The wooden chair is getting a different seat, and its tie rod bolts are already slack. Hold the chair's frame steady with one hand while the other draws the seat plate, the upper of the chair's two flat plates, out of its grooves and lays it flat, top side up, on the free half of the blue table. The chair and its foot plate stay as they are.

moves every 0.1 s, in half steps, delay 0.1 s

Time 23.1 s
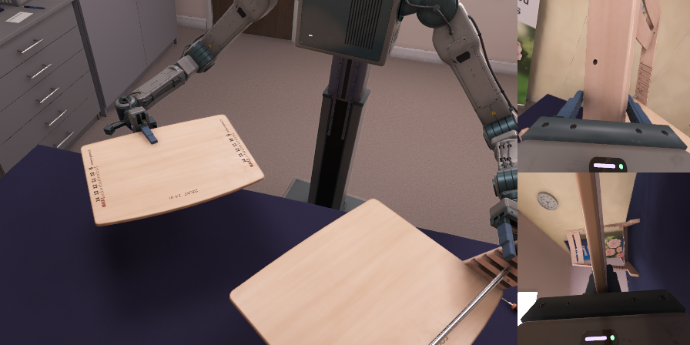C543 R424698491554499416501600499010e447686610 L623658360472503404410465525075e677681491

R449578611495522496500
R452580610495524496500
R455582610494526495500
R461586609494530495500
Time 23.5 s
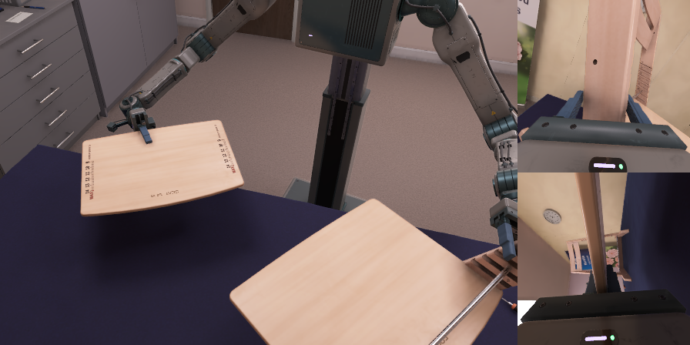C543 R415712508542499409502600500010e448683623 L623658360472503404410465525075e677681491

R463588609495532496500
R465590608495534496500
R467594605495534496500
R472598601494538498500
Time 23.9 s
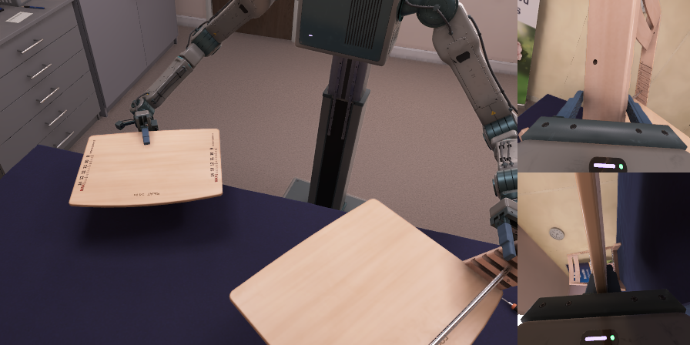C543 R408727525525500403502600500010e452682632 L623658360472503404410465525075e677681491

R477602595494540498500
R485600583494538498500
R492596568493534497500
R498582547491524498500
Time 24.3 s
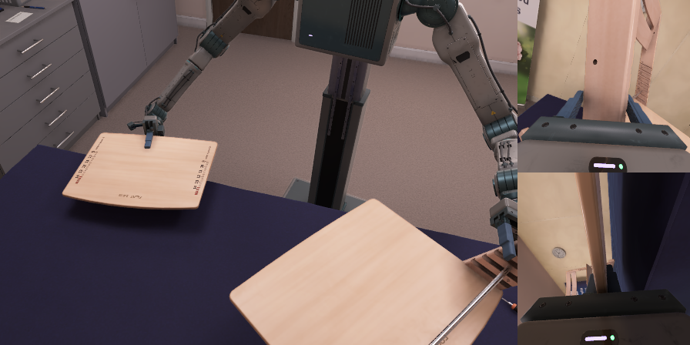C543 R403744541502501400503600501010e459686635 L623658360472503404410465525075e677681491

R500568528493516499500
R503550513
R503536505
R504524501
